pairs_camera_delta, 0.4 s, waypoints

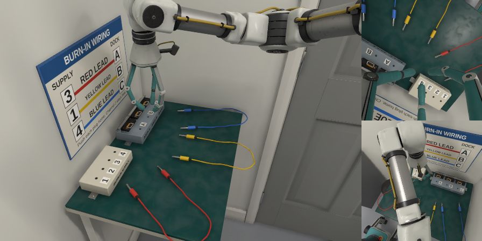R -95 -46 806, 0 79 61, -25 59 -77, 30, tips 0 -22 200, 19 11 200, -19 10 200. Base. Camera 669, 0 -80 -60

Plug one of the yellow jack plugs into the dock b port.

position x=+118 y=+2 z=+109 rotation rx=-0.4 ry=-2.1 rz=-2.0 grip=+1 thumb thumb_x=+0 thumb_y=+0 thumb_z=-1 index index_x=+0 index_y=+0 index_z=+0 middle middle_x=+0 middle_y=+0 middle_z=+0 | base forward=+0 left=+0 turn_left=+0.0
